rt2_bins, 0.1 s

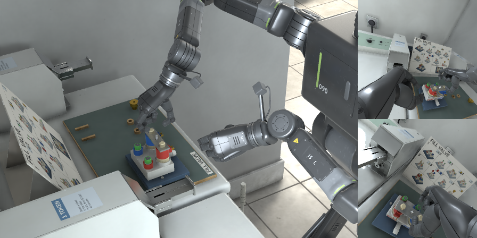R 492 -221 149, 0 3 -100, 100 1 0, 24, tips 16 20 107, 16 74 107, 6 44 73, -10 41 63, -22 39 57. L 430 -42 214, 7 -81 -58, -100 -8 0, 6, tips 15 -31 124, 15 -63 126, 6 -43 74, -10 -40 66, -21 -39 59. Base. Camera 1008 991 1141, -35 -73 -59, -89 46 -3

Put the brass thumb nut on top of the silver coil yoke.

0 128 128 128 128 128 128 193 128 128 128 128 128 128 128 128 129 128 128 129 128 128 128 128 128 128 128 128 128 237 128 128 128 128 128 128 128 128 128 128 128 128 128 128 128 128 128 128
